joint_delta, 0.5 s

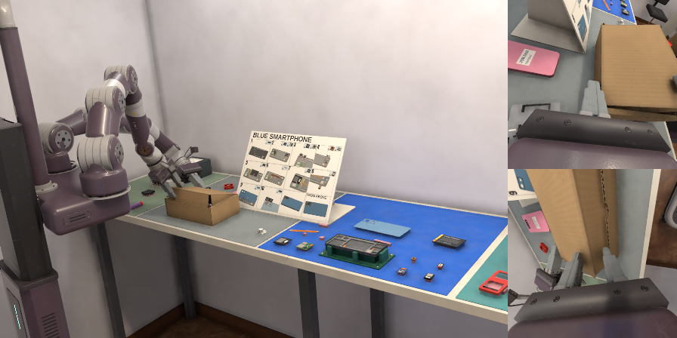R joints -45 38 23 98 77 -16 -138, 436 106 109, 47 9 -88, -85 -20 -48, 39. L joints 16 80 12 45 -122 -73 -127, 581 152 63, 6 -82 -57, -98 -16 12, 0. Torso joints 804. Base. Camera -496 -1605 716, 58 76 -28, 77 -63 -10

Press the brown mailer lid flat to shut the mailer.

R489489579464419488596527 L500501500499500500501501 B500500500
